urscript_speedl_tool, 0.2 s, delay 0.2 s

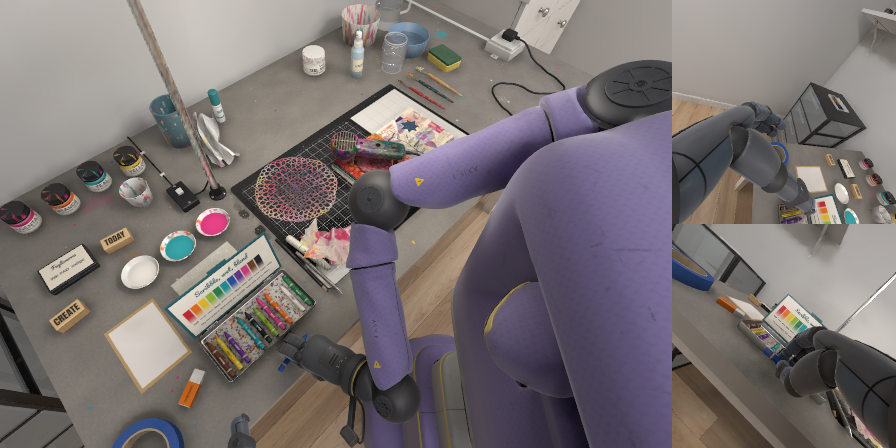R -50 689 132, -39 89 22, -75 -45 49, 3, tips 24 51 96, 26 69 106, 7 69 106. L -109 384 -27, -58 45 68, 63 -28 72, 83, tips 17 11 104, 26 -92 107, 7 -92 107. Camera 713, 2 85 53, 100 -2 0

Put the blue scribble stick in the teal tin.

speedl(in_tool([-0.009, 0.048, -0.020, -0.08, 0.33, -0.58]), a=5) # right
rq_move(255) # right
set_thumb([0.000, 0.000, 0.000]) # right
set_index([0.000, 0.000, 0.000]) # right
set_middle([0.000, 0.000, 0.000]) # right
speedl(in_tool([0.000, 0.000, 0.000, 0.00, 0.00, 0.00]), a=5) # left
rq_move(0) # left
set_thumb([0.000, 0.000, 0.000]) # left
set_index([0.000, 0.000, 0.000]) # left
set_middle([0.000, 0.000, 0.000]) # left
